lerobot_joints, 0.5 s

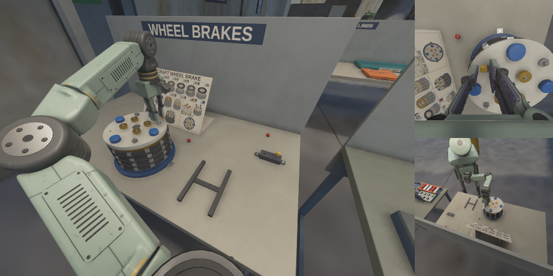R joints -51 111 78 73 72 107 102, 782 115 194, 0 0 -100, -79 62 0, 23. Torso joints 621. Base. Head -8 40. Camera 240 -11 510, 76 -10 -64, -13 -99 0
{"j1.pos": -51.3, "j2.pos": 111.3, "j3.pos": 78.4, "j4.pos": 73.0, "j5.pos": 72.2, "j6.pos": 106.7, "j7.pos": 101.6, "grip.pos": 19, "t1.pos": 620.7, "forward.pos": 0.0, "left.pos": 0.0, "turn_left.pos": 0.0, "pan.pos": -7.7, "tilt.pos": 40.0}

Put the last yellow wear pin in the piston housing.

{"j1.pos": -49.7, "j2.pos": 113.4, "j3.pos": 76.9, "j4.pos": 74.1, "j5.pos": 69.9, "j6.pos": 108.0, "j7.pos": 96.7, "grip.pos": 28, "t1.pos": 620.6, "forward.pos": 0.0, "left.pos": 0.0, "turn_left.pos": 0.0, "pan.pos": -7.7, "tilt.pos": 40.0}
